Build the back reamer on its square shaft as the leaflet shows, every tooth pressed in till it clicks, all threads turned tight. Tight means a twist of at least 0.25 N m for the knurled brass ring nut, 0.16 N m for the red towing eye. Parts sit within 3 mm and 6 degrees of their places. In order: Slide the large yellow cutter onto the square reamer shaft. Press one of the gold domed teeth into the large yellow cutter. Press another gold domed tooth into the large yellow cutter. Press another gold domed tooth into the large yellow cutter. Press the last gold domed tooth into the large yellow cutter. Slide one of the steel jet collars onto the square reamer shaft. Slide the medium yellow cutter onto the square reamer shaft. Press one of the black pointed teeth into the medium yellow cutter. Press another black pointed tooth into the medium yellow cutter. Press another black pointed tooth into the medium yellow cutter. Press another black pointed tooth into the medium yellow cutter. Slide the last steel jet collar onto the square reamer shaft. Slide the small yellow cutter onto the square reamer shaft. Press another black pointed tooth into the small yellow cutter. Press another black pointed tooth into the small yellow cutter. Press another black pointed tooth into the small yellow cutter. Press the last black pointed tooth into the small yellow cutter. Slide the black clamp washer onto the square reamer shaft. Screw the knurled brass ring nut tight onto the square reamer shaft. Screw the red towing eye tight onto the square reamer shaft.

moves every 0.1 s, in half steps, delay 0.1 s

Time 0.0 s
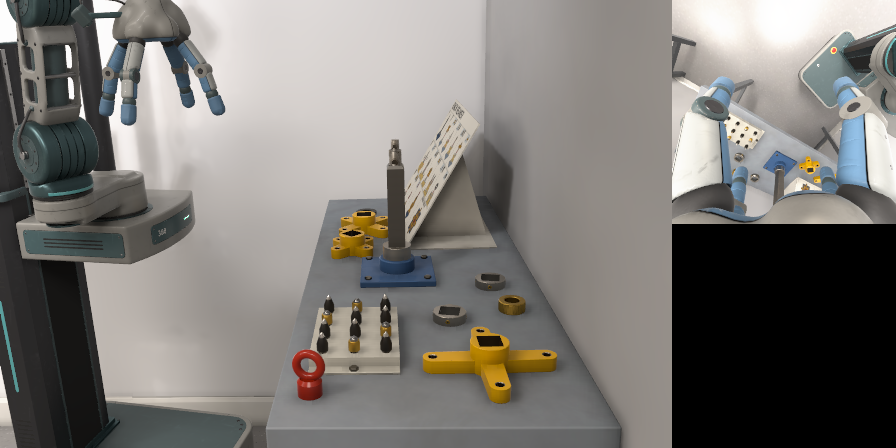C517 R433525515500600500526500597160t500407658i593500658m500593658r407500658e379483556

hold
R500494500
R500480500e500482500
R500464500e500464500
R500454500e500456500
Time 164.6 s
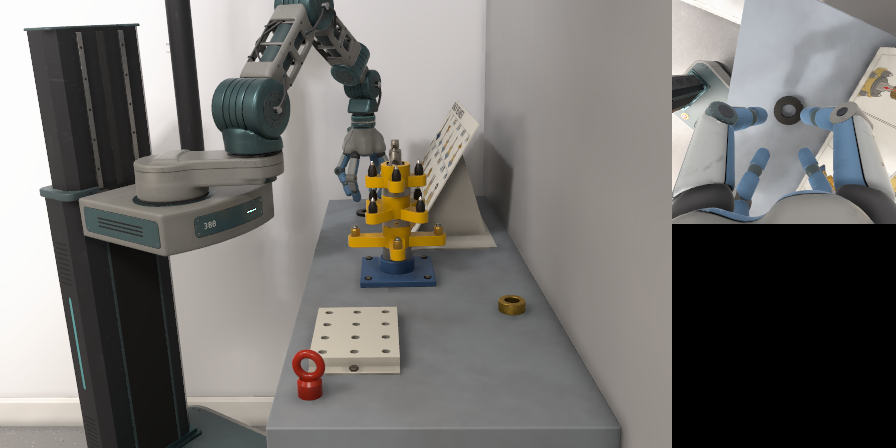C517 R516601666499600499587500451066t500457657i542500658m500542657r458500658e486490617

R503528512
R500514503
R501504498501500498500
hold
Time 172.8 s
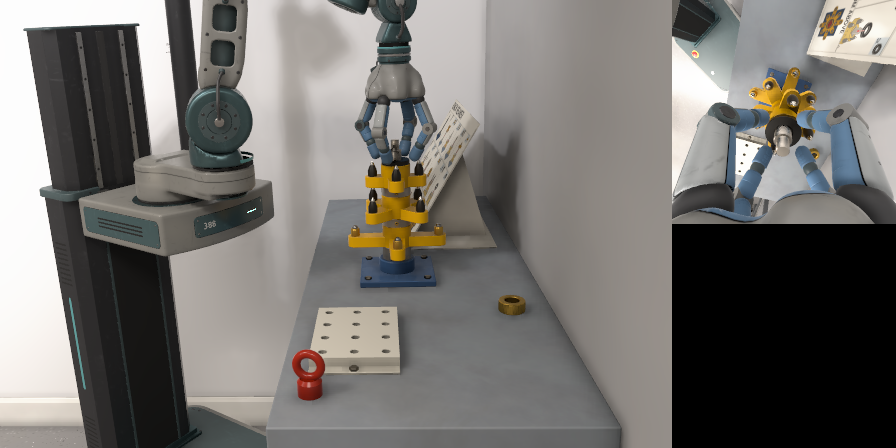C517 R527556562500600500587500450060t500459657i539500657m500539657r461500657e459470551

R500488500r499500500
R500470500t500502500i498500500m500498500r502500500
R502448494i496500499m500496499r504500499
R506430485500498500500t500501500i499500500m500499500r501500500
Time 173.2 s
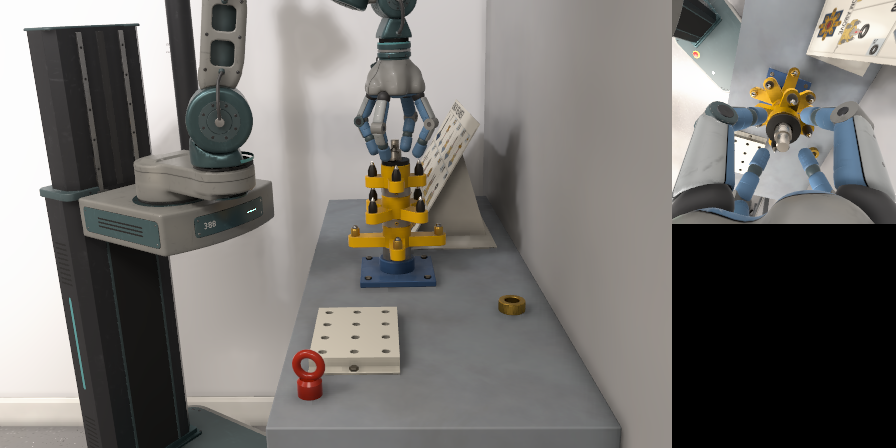C517 R527553562500600500587500450066t500458657i542500657m500542657r458500657e458470551

R519452460500478500500t500503499i496500499m500495499r505500499
R536494433500452500500t500501500i500500501m500500501r500500501
R546536420499438502500t500504499i495500499m500495499r505500499
R548558424500438500500t500500501i501500501m500500501r500500501
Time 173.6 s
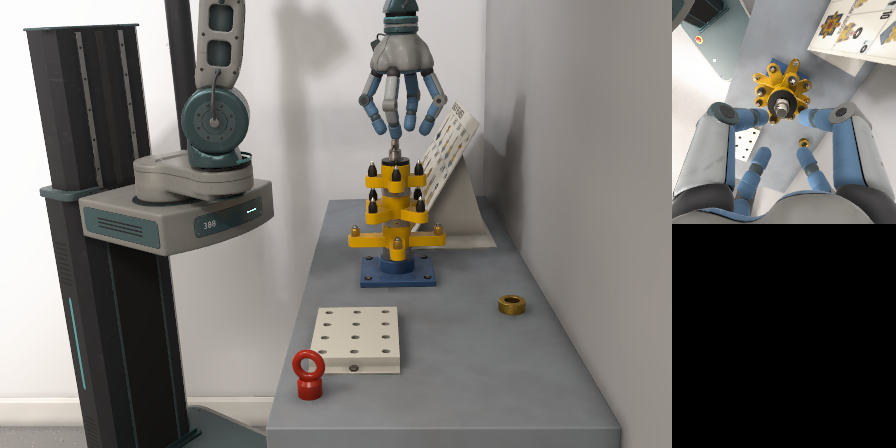C517 R531544554500600500594500466059t500461657i539500657m500539657r461500657e460470549

R549570432498444499500t500504499i494500498m500494498r507500498
R551576436498446499500t500500501i501500501m500501501r499500501
R552578441498448499500
R553580444500450497500r497500501
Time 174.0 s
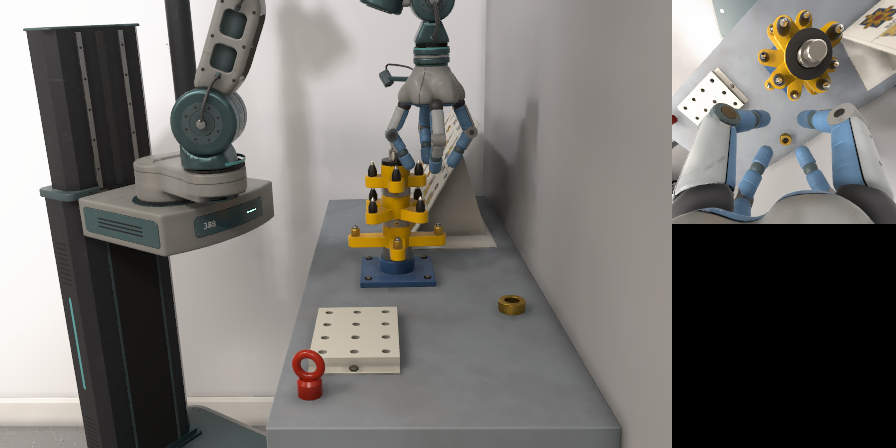C517 R541558539499600500600501509053t500463657i536500656m500536656r465500657e472475544

R553582447500452497500
R554584450500454497500e564556470
R556584454498456499500
R554584455498458499500
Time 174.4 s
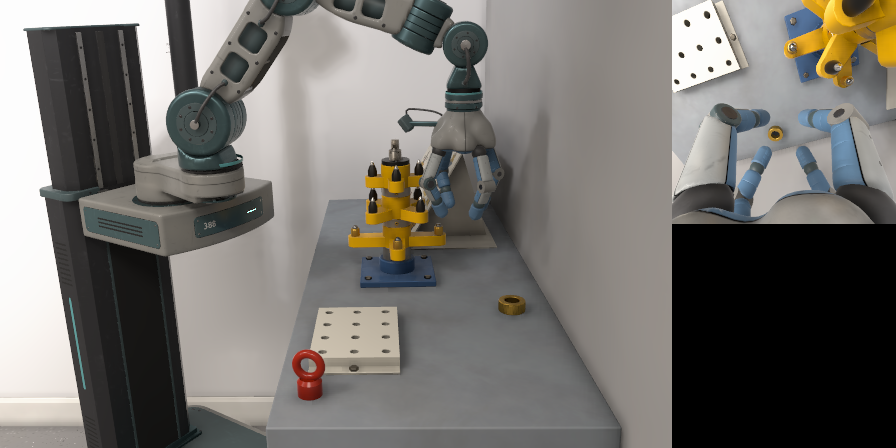C517 R553575527499600501590500544057t500462658i538500658m500538658r462500658e487484538

R556584459500462497500
R555584461500464497500
R548576468500476497500
R539564476
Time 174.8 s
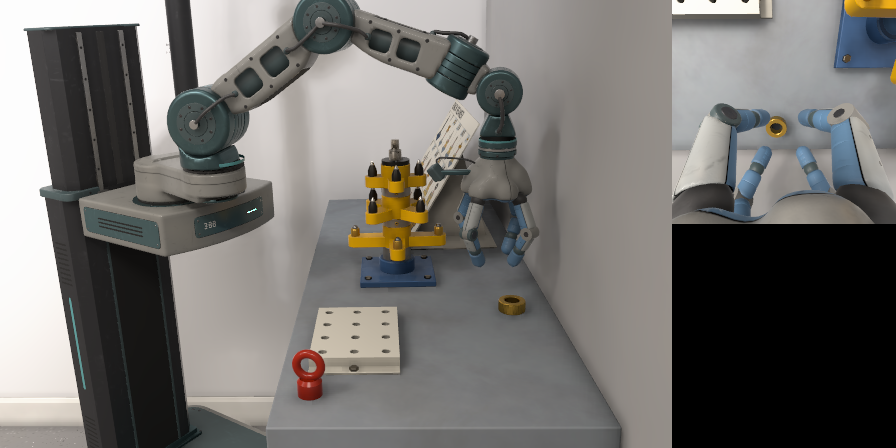C517 R564593518499600501573500568057t500462658i538500658m500538658r462500658e500500533

R525546489498498499500
R512534497
R504520501
hold
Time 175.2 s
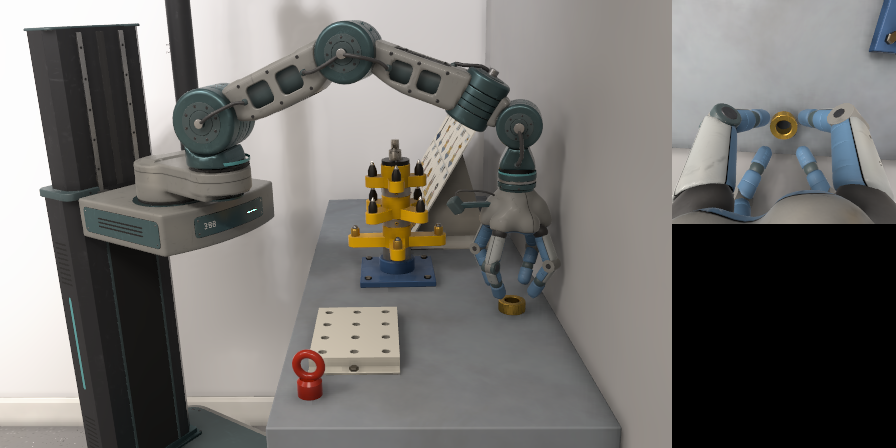C517 R570604515499600501570500571057t500462658i538500658m500538658r462500658e507510532

hold
R500500500
hold
R500508500
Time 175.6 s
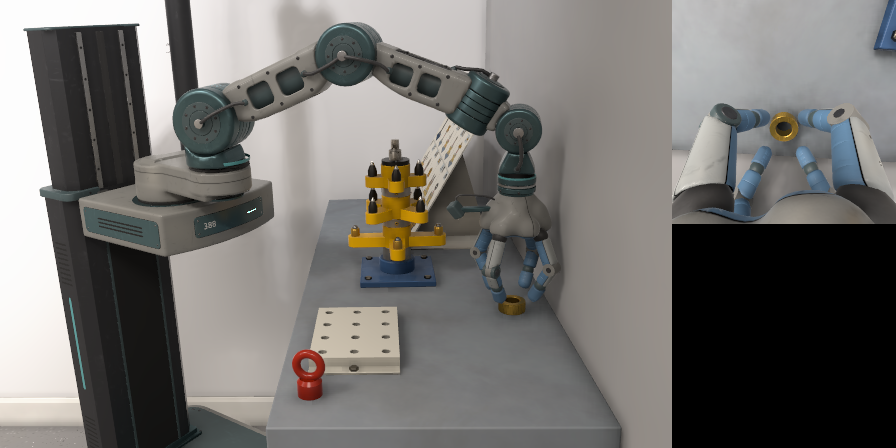C517 R570605515500600500570500571057t500462658i538500658m500538658r462500658e507510532

R500522500500500497500
R501528498
R501524498t500503500i497500500m500497500r503500500
R500514500t500506500i495500500m500494500r506500500
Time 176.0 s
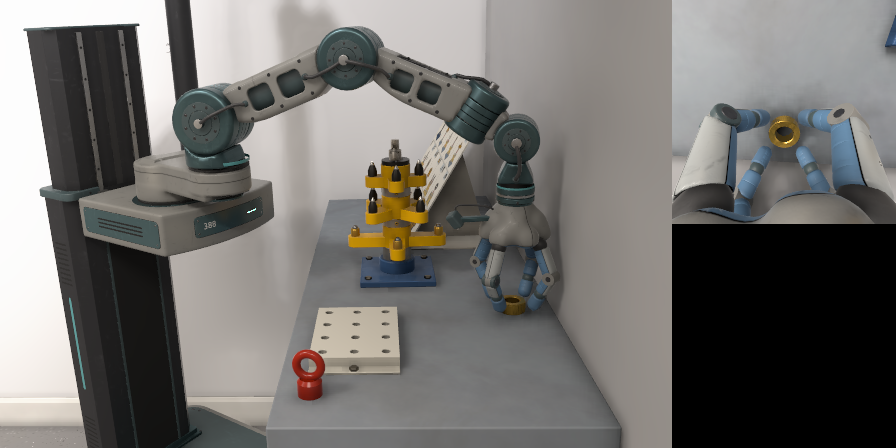C517 R570609514501600500570500571057t500462658i538500658m500538658r462500658e507511532

R499508502i495500500
Rt500506500i495500500m500494500r506500500
Rt500506500i495500500m500494500r506500500
Rt500506500i495500500m500495500r505500500
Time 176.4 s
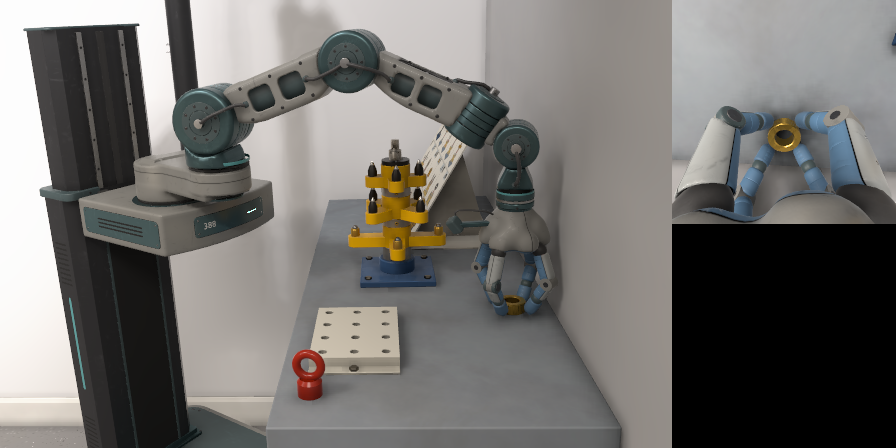C517 R570611515501600500570500571043t500469658i533500658m500531658r468500658e508513531

Rt500501500i495500500m500498500r506500500
Rt500505498i495500498m500494498r506500498
Rt500510495i487500494m500485494r513500494
Rt500515493i479500490m500478490r521500490
Rt500515493i478500490m500477489r521500489
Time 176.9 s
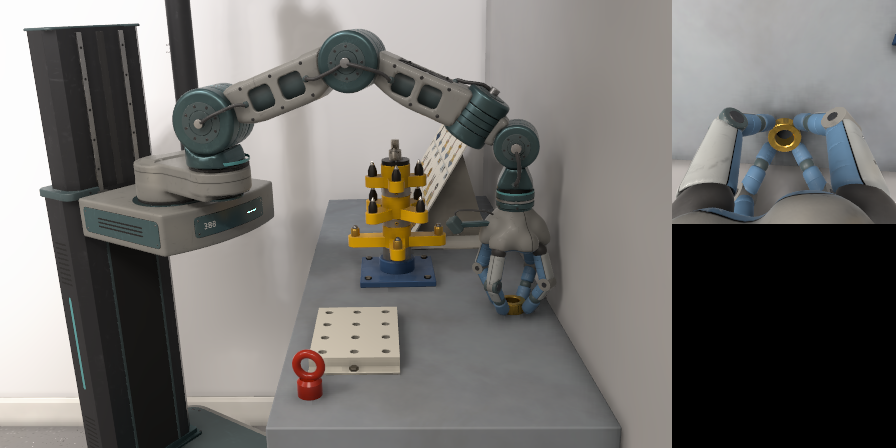C517 R570611515501600500570500571039t500471657i530500657m500529658r472500658e508513531

Rr521500490
Rt500514494
Rr520500491
hold
R502498501
hold
R500498500
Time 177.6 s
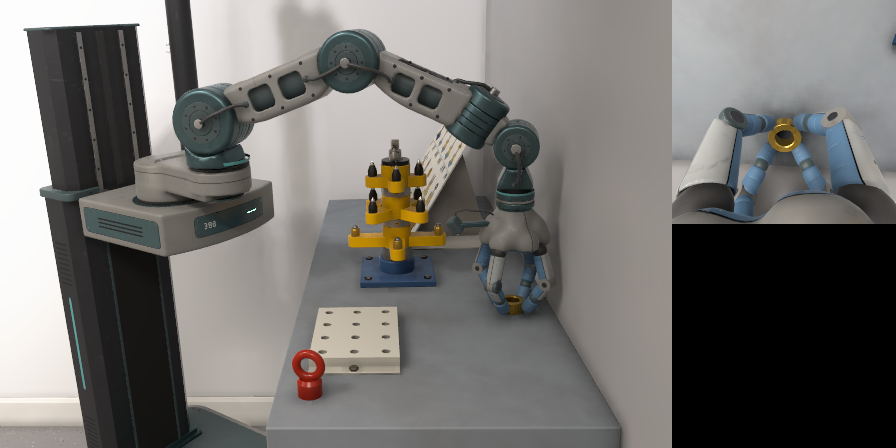C517 R570611515501600500570499571038t500472657i530500657m500529657r473500657e508513532

hold
R498494499
R497482500
R492466501500496500500
R479446505499480502500
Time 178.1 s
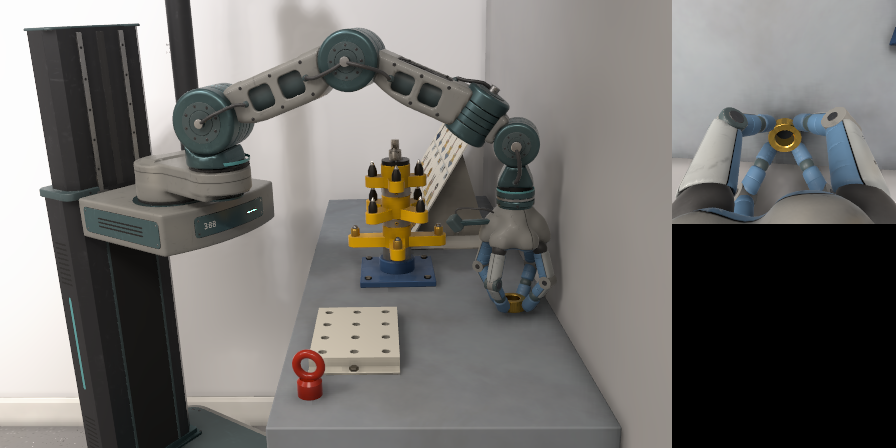C517 R570610515501600500570499571038t500472657i530500657m500529657r473500657e508512532

R467430511499462502500
R457414518500448500500
R450406525502438501500
R447402533502434501500
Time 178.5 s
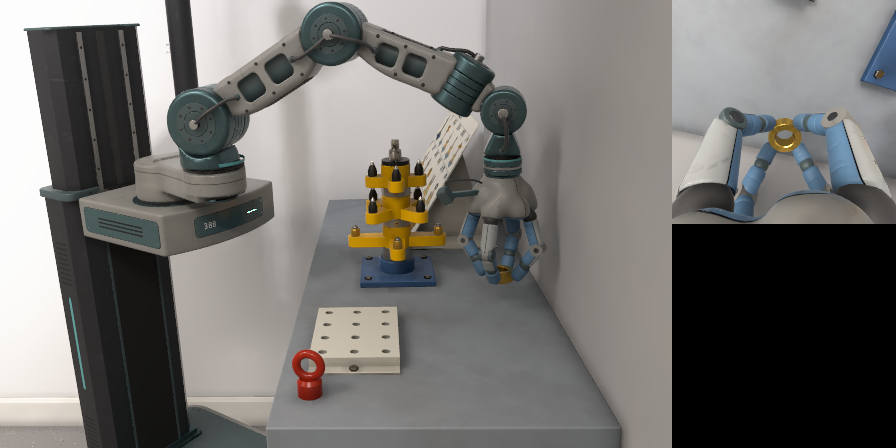C517 R564596517501600499551500586038t500472657i530500657m500529657r473500657e500500533

R446404540499434502500
R446408545499434502500
R448410549500434503500
R450412553500434503500
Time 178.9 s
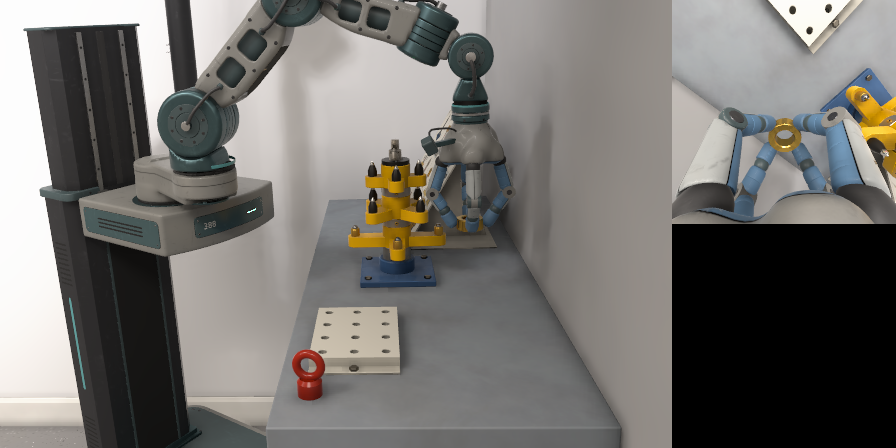C517 R553575525501600499504501600038t500472657i530500657m500529657r473500657e485485536

R449414557500434503500
R449416564500434503500
R449420567502434501500
R451424571502432501500
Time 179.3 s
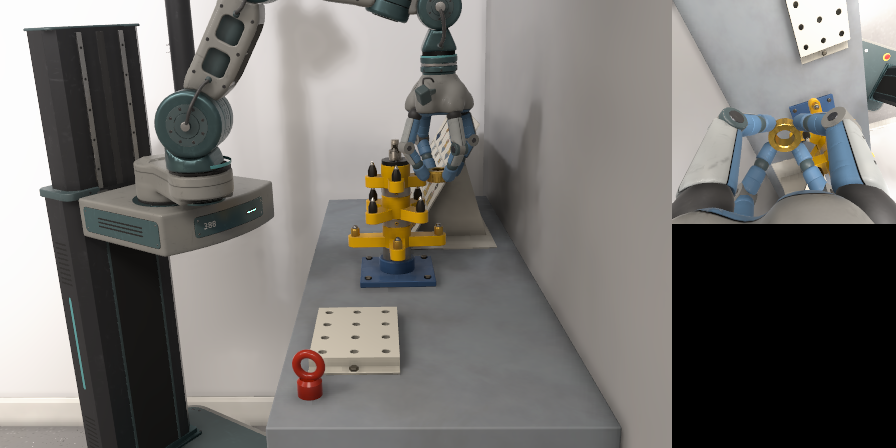C517 R542557537501600499457501590038t500472657i530500657m500529657r473500657e471476541

R453428575500432503500
R454438580500430503500
R459454577500434503500
R468480561502448501500
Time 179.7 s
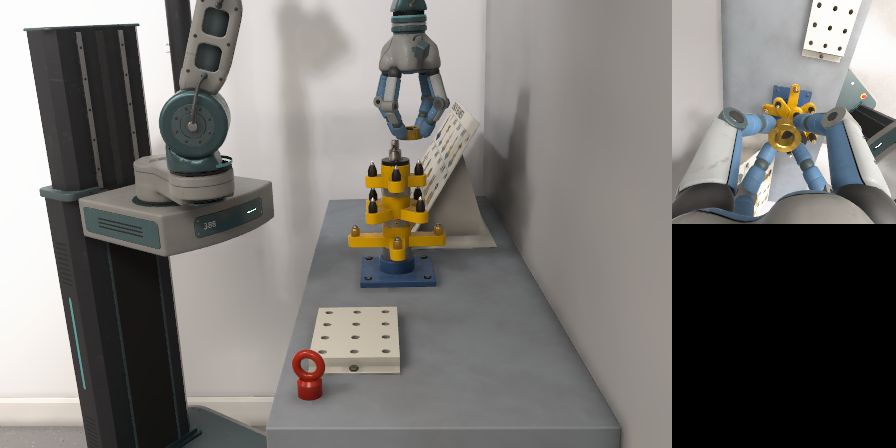C517 R531542553501600500418501558038t500472657i530500657m500529657r473500657e460472545

R481502543502464501500
R492516521500482500500
R498516506
hold
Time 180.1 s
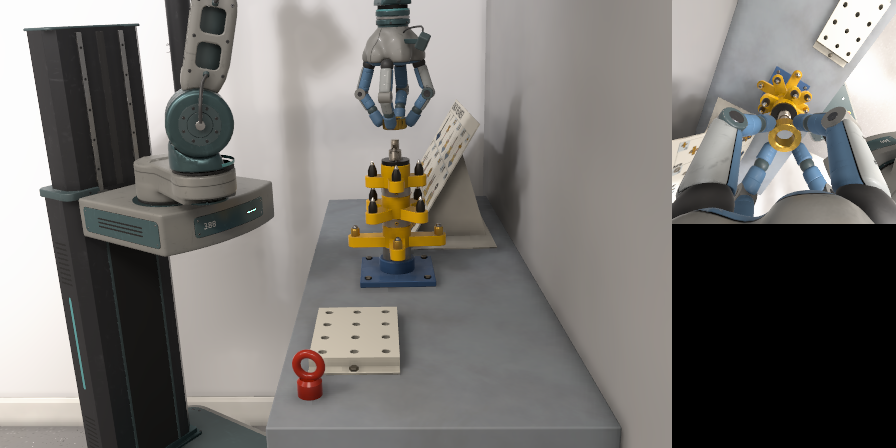C517 R527541563501600500405501533038t500472657i530500657m500529657r473500657e456471546

R501502498t500513495i478501490m501477489r520501491
hold
hold
R500510500500500503500
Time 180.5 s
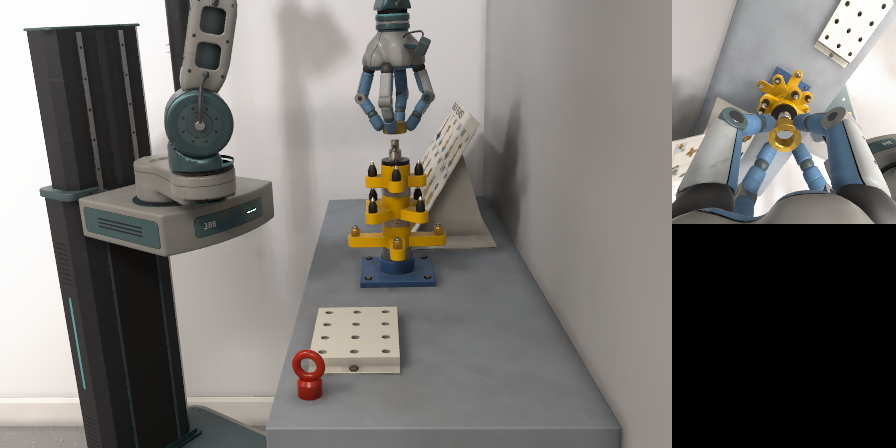C517 R527542562500600500405500533038t500472657i530500657m500529657r473500657e456471546

R502522501
R502530501i478501490m501477489r520501491
R499528502i478501490m501477489r520501491
R497522500i478501490m501477489r520501491
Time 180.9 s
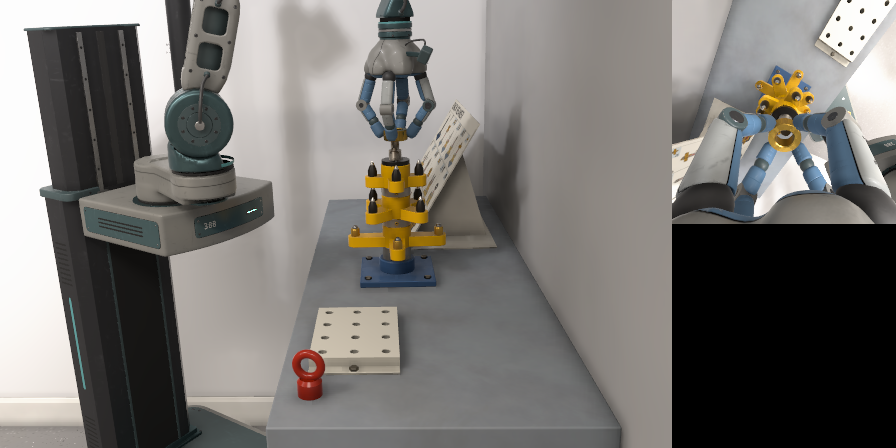C517 R527547563499600500405499533038t500472657i530500657m500529657r473500657e458471546

R500516500i478501490m501477489r520501491
R500514500i478501490m501477489r520501491
R500512500i478501490m501477489r520501491
R498510499i478501490m502477489r520501491
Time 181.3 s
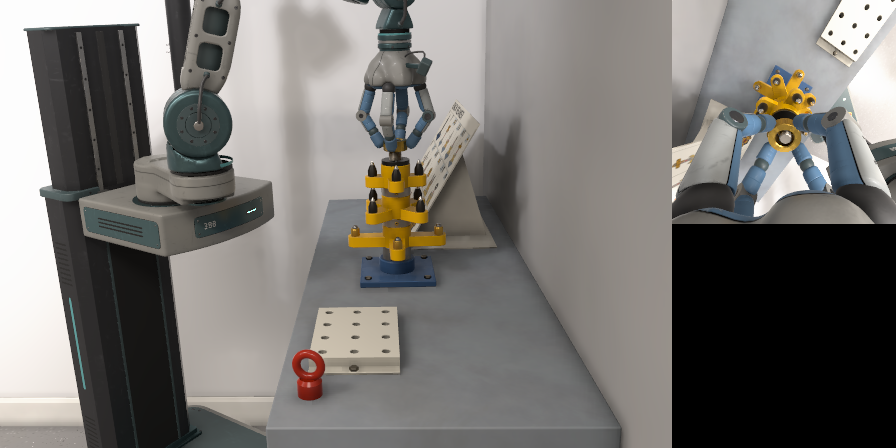C517 R527551563499600500405499533038t500472657i530500657m500529657r473500657e459471546

R500510500i478501490m502477489r520501491
Ri478501490m502477489r520501491
Ri478501490m502477489r520501491
Ri478501490m502477489r520501491
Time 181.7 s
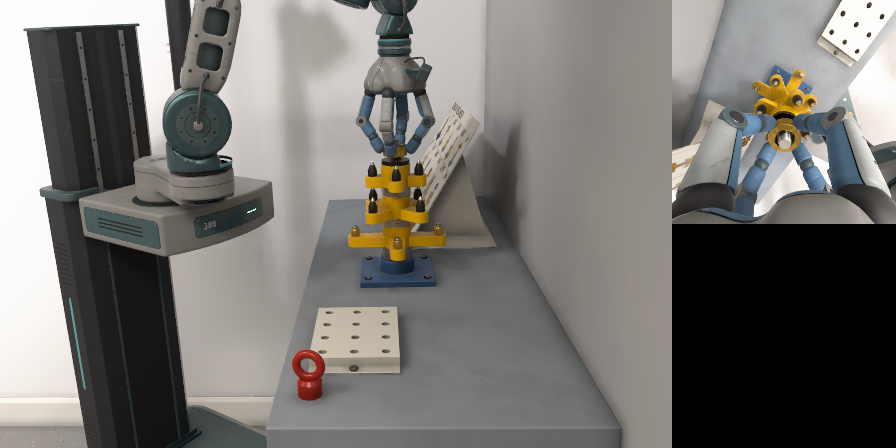C517 R527553563499600500405499533038t500472657i530500657m500529657r473500657e459472546

Ri478501490m502477489r520501491
R500500500501508498500i478501490m502477489r520501491
R500500500500546500500i478501490m502477489r520501491
R500500500500588500500i478501490m502477489r520501491e502504497
R502500501500608500500i478501490m502477489r520501491
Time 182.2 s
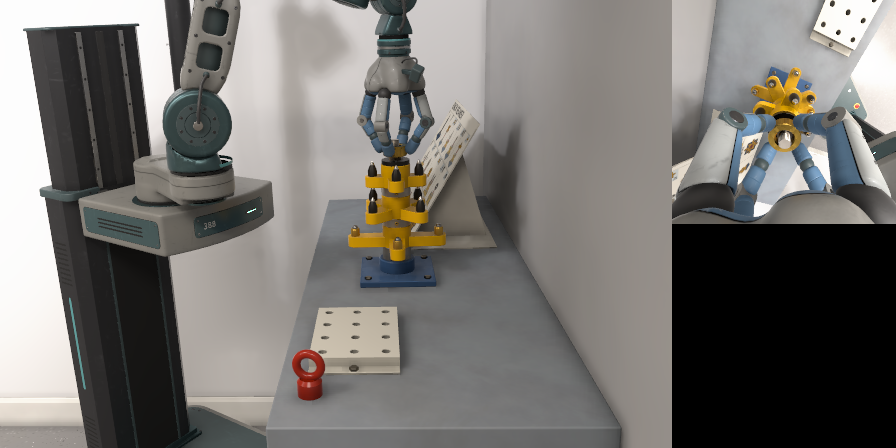C517 R527553562499600500416499553038t500472657i530500657m500529657r473500657e459472546

R500500500500610500500i478501490m502477489r520501491
R502500501499610502500i478501490m502477489r520501491
R500500503499612502500i478501490m502477489r520501491
R499500502500612500500i478501490m502477489r520501491
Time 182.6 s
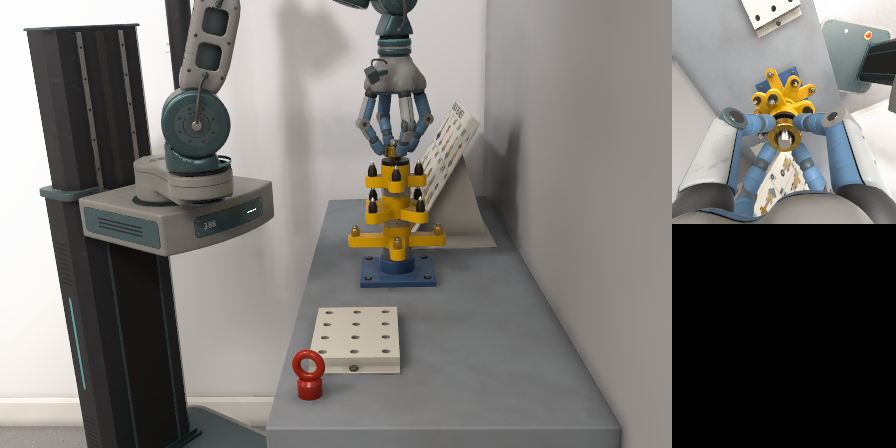C517 R527553562499600500481500598038t500472657i530500657m500528657r473500657e459472546

R500500503500610500500i478501490m502478490r520501491
R500500503499610502500i478501490m502478490r520501491
R500500503499610502500i478501490m502478490r520501491
R500500503500610500500i478501490m502478490r520501491
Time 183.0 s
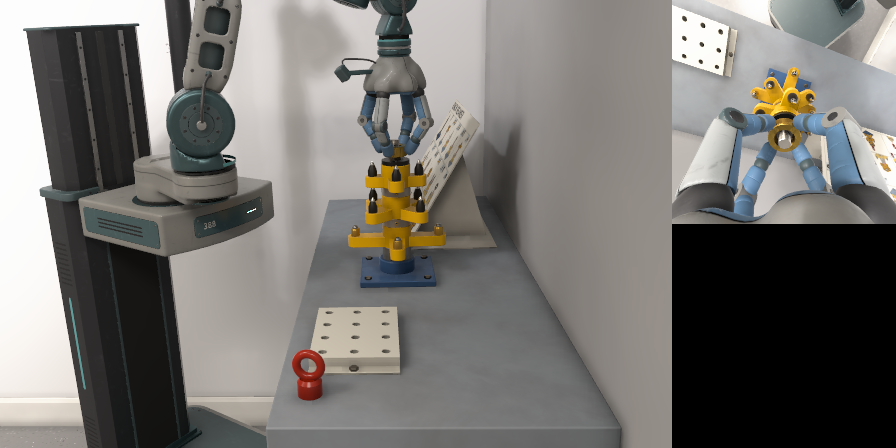C517 R527553562499600500560500580038t500471657i530500657m500528657r472500657e459471547

R502500504500612500500i478501490m502478490r520501491
R501500506500612500500i478501490m502478490r520501491
R502500504500610500500i478501490m502478490r520501491e501502498
R502500504500610500500i479501490m502478489r520501490
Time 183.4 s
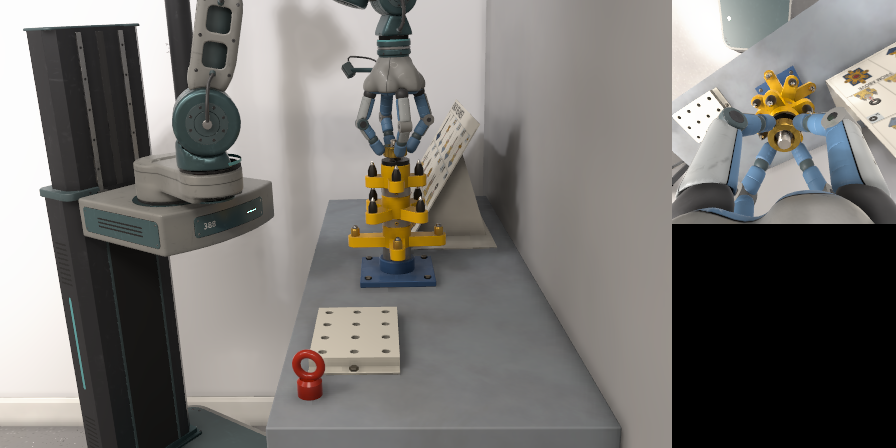C517 R527553562500600500600500510038t500471657i529500657m500528657r472500657e458470548

R502500504500610500500i479501490m502478489r521501490
R502500504500612500500i479501490m502478489r521501490
R502500504500612500500i479501491m502478490r521501491
R502500504500610500500i479501491m502478490r521501491
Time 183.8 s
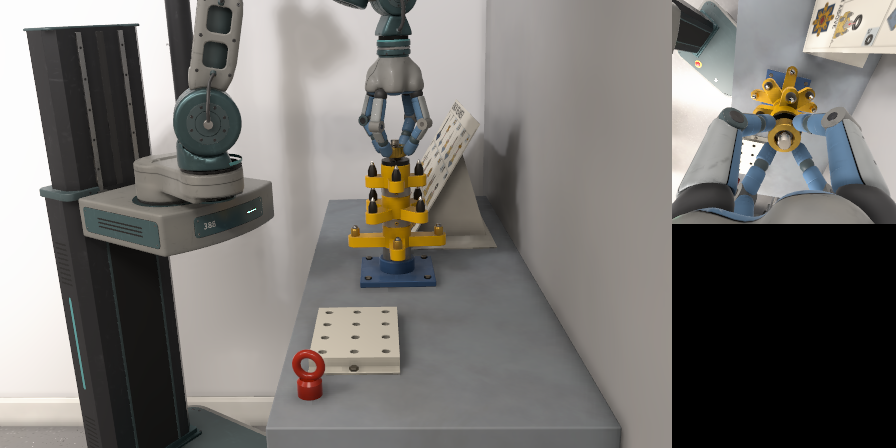C517 R526553562499600500575500434038t500472657i529500657m500529657r472500657e458470548

R502500504500610500500i479501490m502478489r521501490
R503500502500612500500i479501490m502477489r521501490
R503500502500612500500i479501490m502477489r521501490
R503500502498610499500i479501490m502477489r521501490e500498500
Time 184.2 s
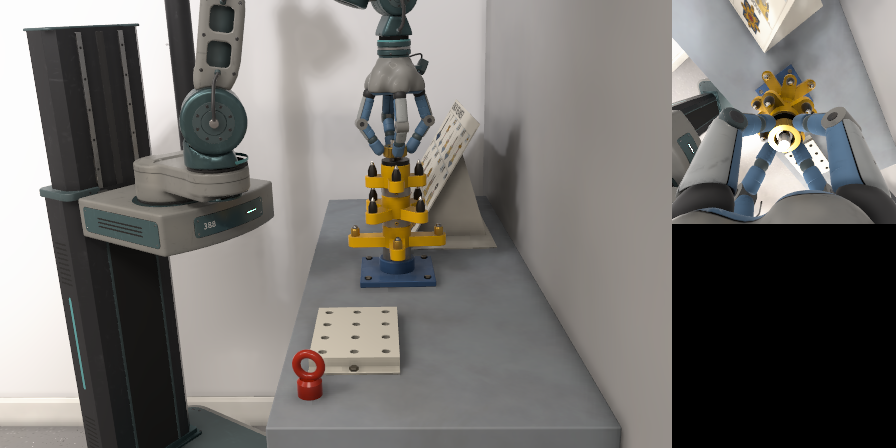C517 R526553562499600500502500400038t500472657i529500657m500529657r472500657e459470549

R503500502498610499500i479501490m502477489r521501490
R503500502501612498500i479501490m502477489r521501490
R503500502500608500500t500510496i484501493m502483492r516501493
R502500501500580500500t500503499i494500498m501494498r505500498
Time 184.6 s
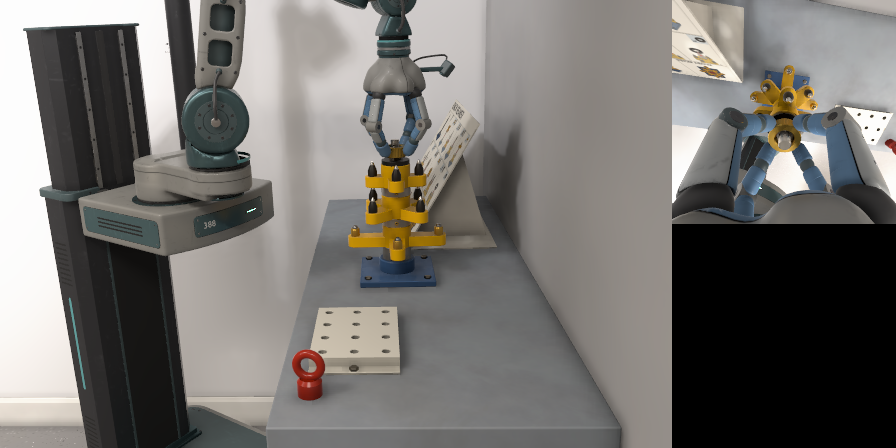C517 R526553562499600501428500431038t500472657i529500657m500529657r472500657e459470550

R502500501498550499500t500499500i501500500m500501500r499500500
R502500501498524499500t500496500i503500500m500503500r497500500
R502500501500508500500t500495500i505500500m500504500r495500500
Rt500493500i506500500m500506500r492500500
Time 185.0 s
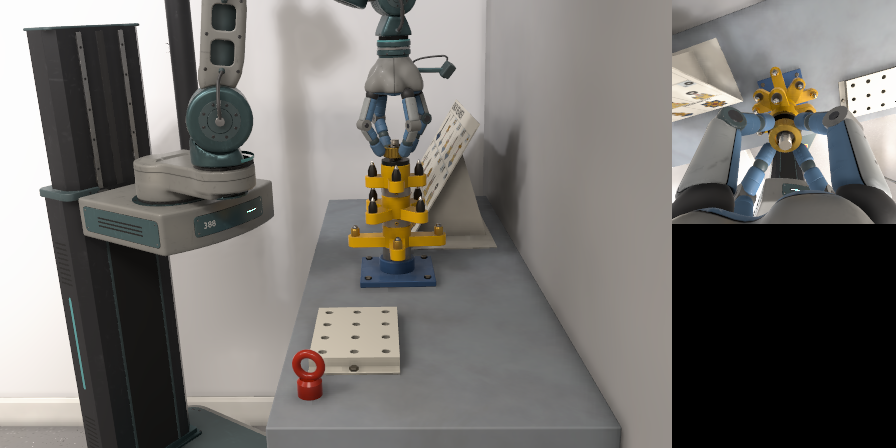C517 R527553563500600500409500458044t500469657i532500657m500532658r470500657e458469551

Rt500495500i504500500m500506500r494500500
Rm500503500
Rr499500500
Rm500499500
R500502497
hold
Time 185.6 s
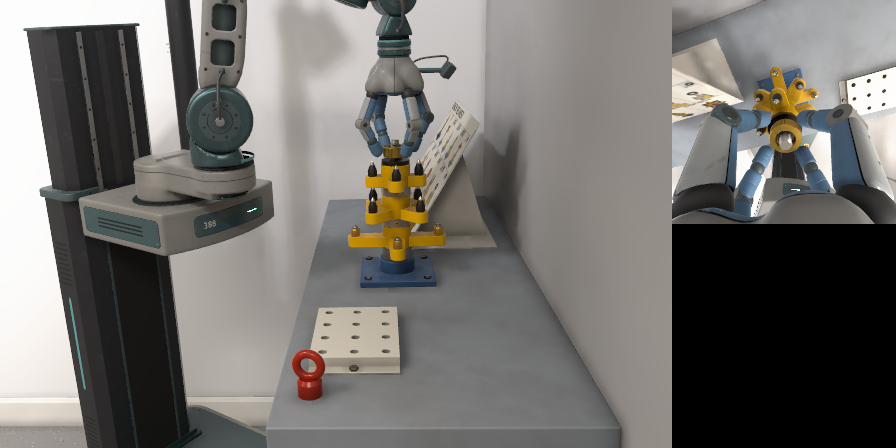C517 R527553563500600500409500458055t500463657i537500657m500537658r463500657e458469551

hold
hold
R499500502500456500500
R500500500500412500500
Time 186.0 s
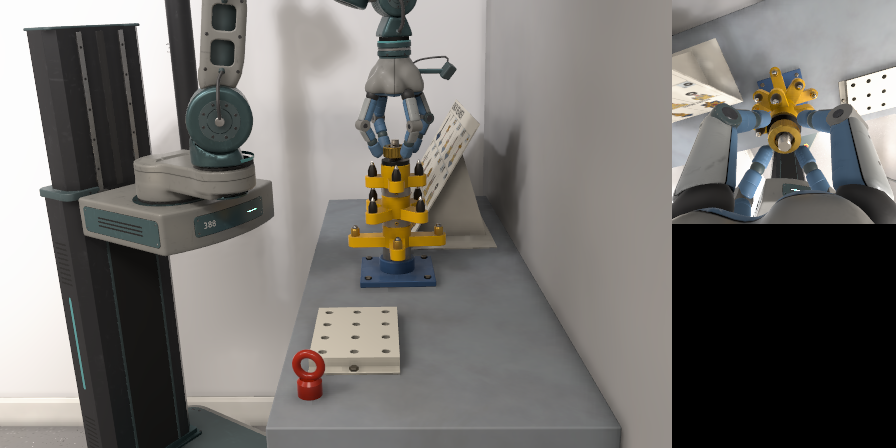C517 R527554562500600500409500458054t500463657i537500657m500537658r463500657e458469551

R500498500500394500500
R500498500500394500500
R500500500500394500500
R500500500500394500500
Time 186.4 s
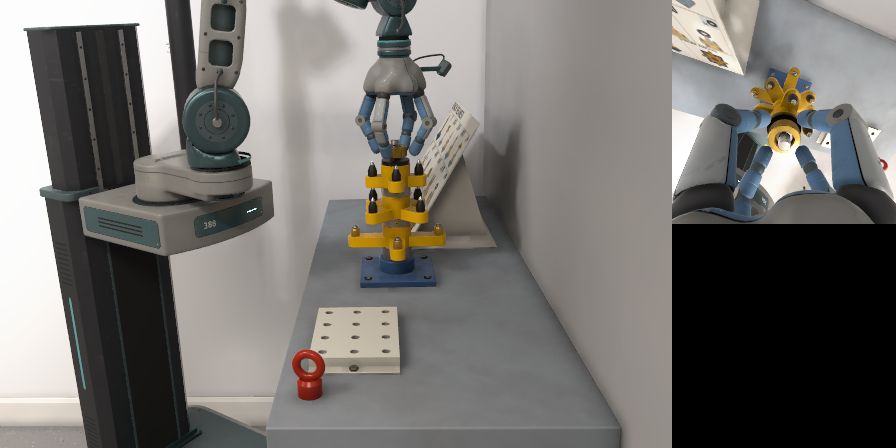C517 R527553562500600500459500409054t500463657i537500657m500537658r463500657e459470550

R498500499502394501500
R498500499502392501500
R500500500501394498500
R502500501501394498500
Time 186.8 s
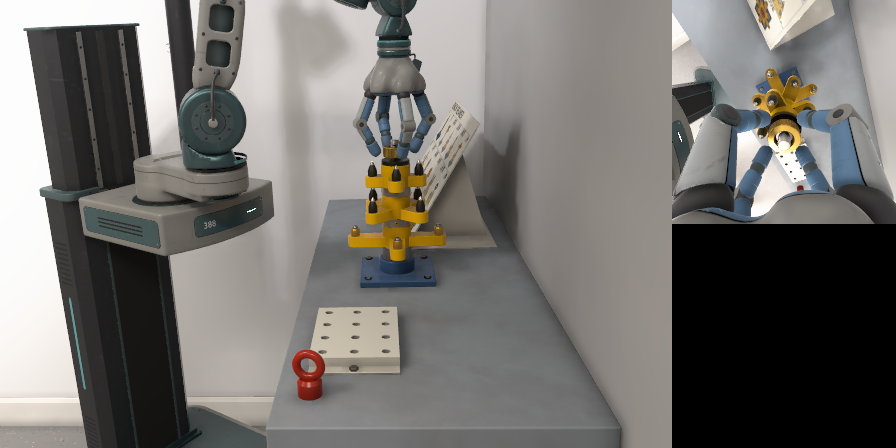C517 R527553562499600500536500407054t500463657i537500657m500537658r463500657e459470549

R500498500500394500500
R498498499500394500500
R500500500500394500500
R500500500500394500500
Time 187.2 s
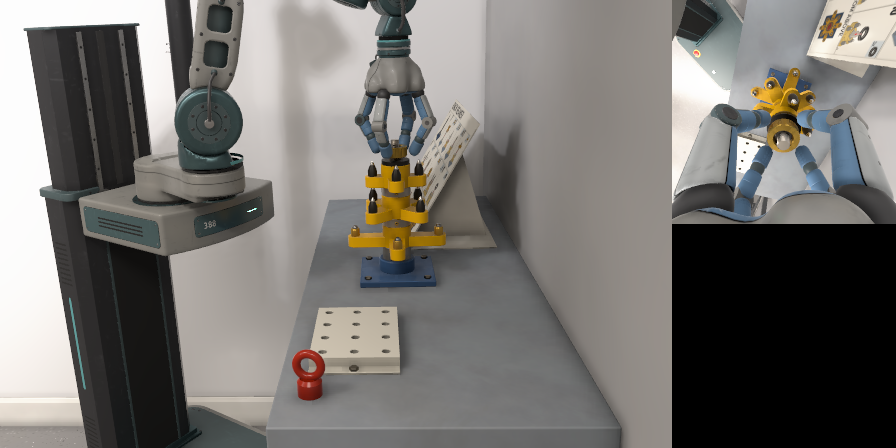C517 R527553562500600500592500460054t500463657i537500657m500537658r463500657e458470548

R500500500500394500500
R500500500500394500500
R500500500500394500500
R500500500500394500500
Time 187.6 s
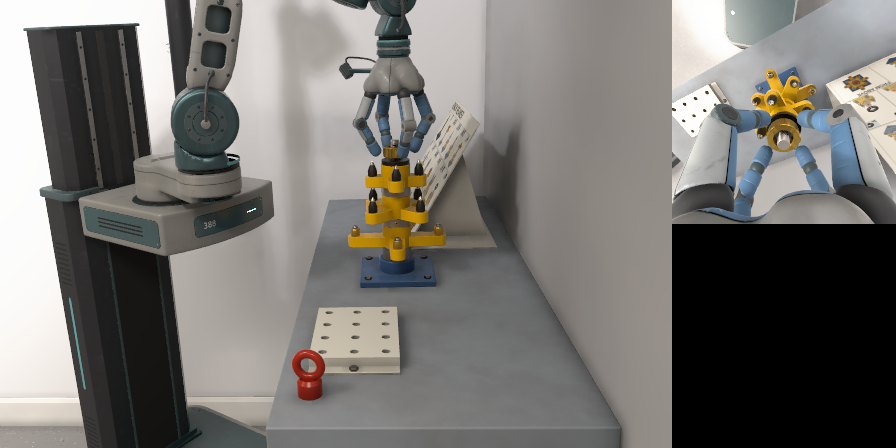C517 R527553562500600500593500537054t500463657i537500657m500537658r463500657e458470547

R500498500500392500500
R500498500500392500500
R500500500500394500500
R500500500500394500500
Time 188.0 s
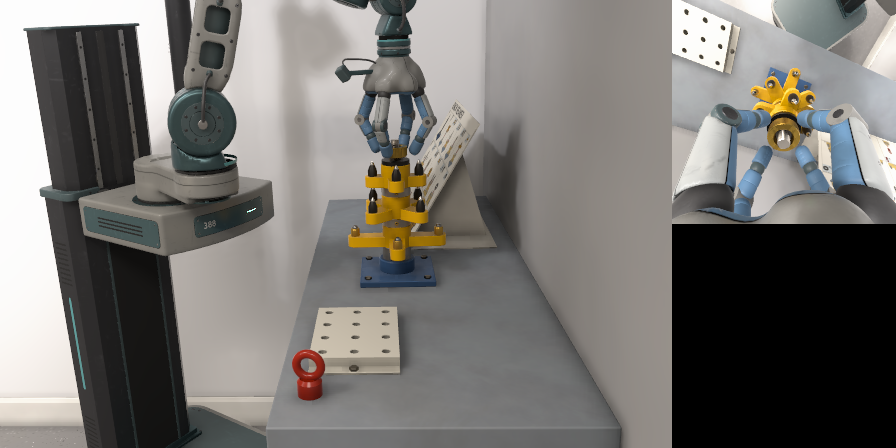C517 R527553562500600500538500593054t500463657i537500657m500537658r463500657e459471547

R499500502500394500500
R499500502500394500500
R498500499500394500500
R500498497500394500500
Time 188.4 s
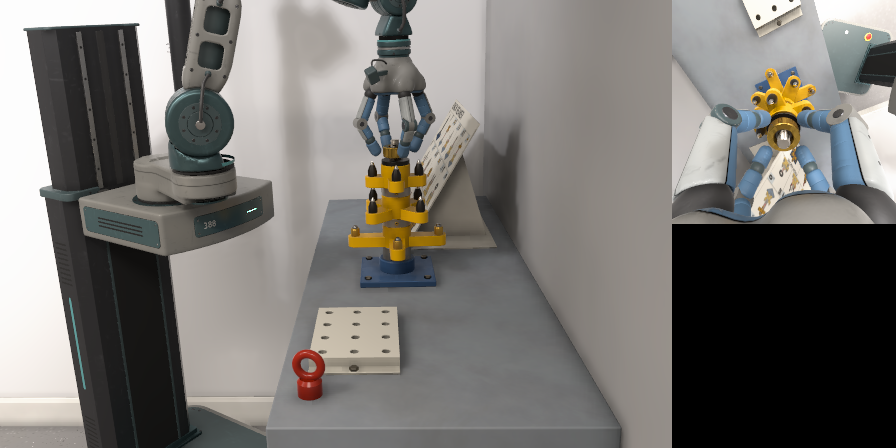C517 R527553563499600500461500592054t500463657i537500657m500537658r463500657e459471547

R500498500500394500500e497508493
R500500500500398500500t500505500i496500500m500495500r505500500
R498500499501414498500
R500500500501436498500i496500500m500495500
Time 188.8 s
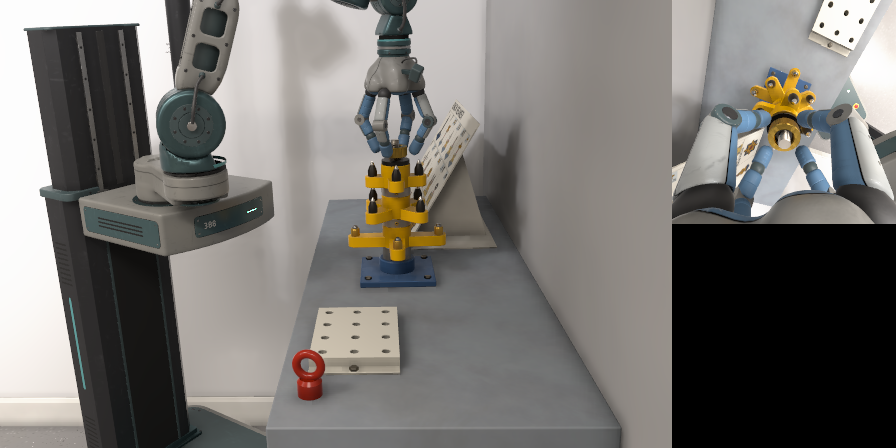C517 R526553562499600500407499538052t500464657i536500657m500536658r464500657e459472546

R500500500500466500500t500505500i496500500m500495500r505500500
Ri496500500m500495500r505500500
Rt500502500i496500500m500495500
R500500500500500500500t500499500i496500500m500499500r499500500
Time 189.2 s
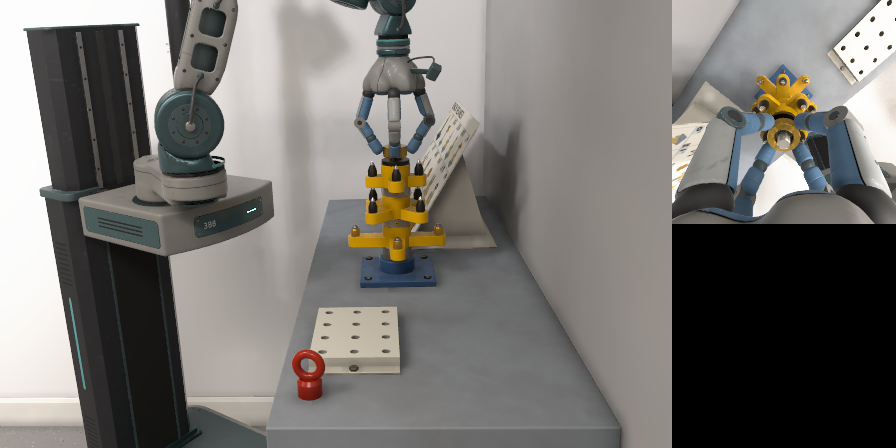C517 R527553562500600500400500509041t500470658i531500657m500530658r470500658e458472546

Rt500504498i495500498m500493497r506500497
R500500500500508500500t500511495i486500494m500484493r516500493
R500500500500546500500t500517493i478500490m500476489r524500489
R500500500500586500500t500517493i477500489m500475488r525500489
